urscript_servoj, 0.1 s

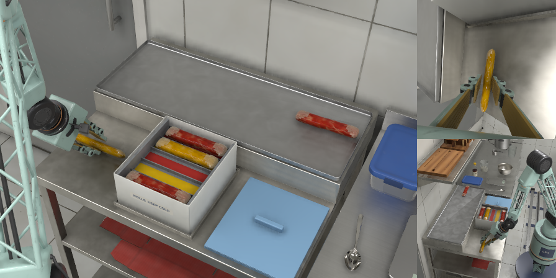R joints 52 26 143 -127 26 73, 317 -550 38, 0 -56 -83, 0 83 -56, 31. Torso joints 15. Base. Camera -560 349 1209, 35 -63 -69, -88 -48 0
servoj([0.9005, 0.4454, 2.4914, -2.2215, 0.4496, 1.2810])
rq_move(209)
set_torso([0.015])
set_base([0.000, 0.000, 0.0000])

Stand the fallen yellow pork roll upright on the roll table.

servoj([0.9031, 0.4354, 2.4862, -2.1912, 0.4327, 1.2464])
rq_move(186)
set_base([0.000, 0.000, 0.0001])
